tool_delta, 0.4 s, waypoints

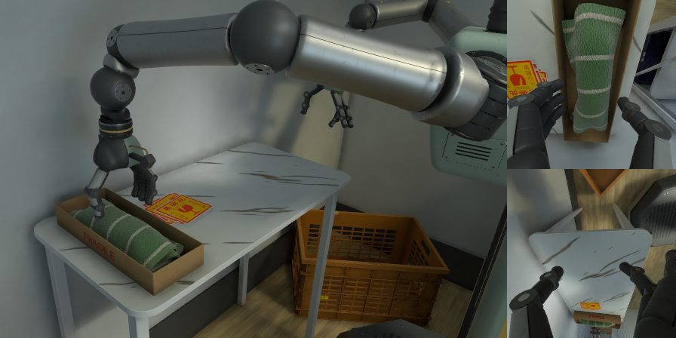R 227 362 1226, -26 96 -9, 76 15 -64, 86, tips 0 -53 145, 23 102 129, 0 51 147, -23 103 129. L -242 415 715, -1 100 1, -63 0 -77, 81, tips 0 50 145, 23 -49 147, 0 -49 147, -23 -48 147. Base. Camera 516, 3 41 91, 100 -6 0

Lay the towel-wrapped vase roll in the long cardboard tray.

R500501500500500500501t500501500i500500500m500500500r500500500 L529501437500493500506t500503500i500497500m500498500r500498500 B500500500
